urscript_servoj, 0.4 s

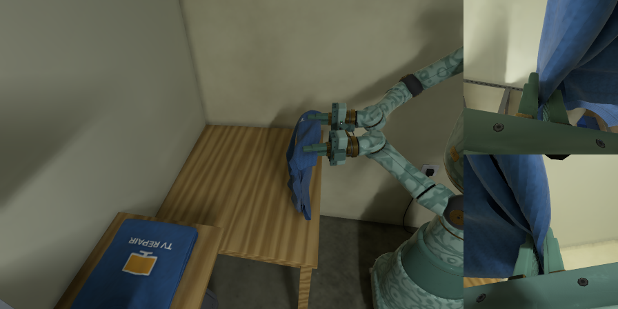R joints 38 26 -64 98 -20 -71 14, 583 -116 412, 100 -1 -6, 6 0 100, 8. L joints 27 2 -44 88 -38 -71 0, 588 78 417, 98 20 -5, -5 0 -100, 8. Torso joints 570. Base. Camera 571 818 1042, 27 -72 -64, -96 -25 -12
servoj([0.6674, 0.4505, -1.1169, 1.7159, -0.3530, -1.2424, 0.2407]) # right
rq_move(237) # right
servoj([0.4631, 0.0424, -0.7755, 1.5419, -0.6697, -1.2333, 0.0039]) # left
rq_move(237) # left
set_torso([0.570])
set_base([0.000, 0.000, 0.0000])

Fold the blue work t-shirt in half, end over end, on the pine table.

servoj([0.7746, 0.4239, -1.0644, 1.6888, -0.1838, -1.2291, 0.1162]) # right
rq_move(239) # right
servoj([0.5728, 0.0002, -0.7117, 1.5176, -0.5350, -1.2411, -0.1350]) # left
rq_move(242) # left
set_base([0.000, 0.000, 0.0001])
